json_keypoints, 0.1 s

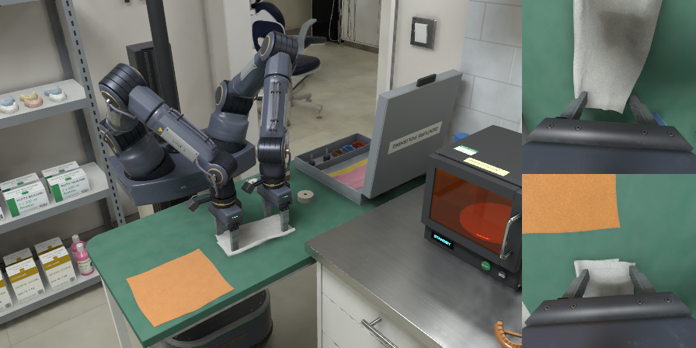R 496 -93 16, -5 0 -100, -100 0 5, 74. L 502 65 14, 0 0 -100, -100 0 0, 78. Base. Camera 1481 -551 804, -75 45 -48, 54 84 -6
{"right": {"points": [502.1, -92.8, 136.2, 542.6, -93.2, 13.8, 448.9, -93.5, 18.8]}, "left": {"points": [501.5, 64.7, 134.1, 452.9, 65.2, 13.9, 550.8, 65.1, 14.2]}, "base": [0.0, 0.0, 0.000]}

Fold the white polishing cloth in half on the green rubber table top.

{"right": {"points": [509.2, -93.8, 134.4, 549.3, -94.1, 11.9, 455.3, -94.4, 17.3]}, "left": {"points": [501.7, 64.9, 132.4, 452.5, 65.4, 12.5, 550.3, 65.3, 12.3]}, "base": [0.1, 0.0, 0.000]}
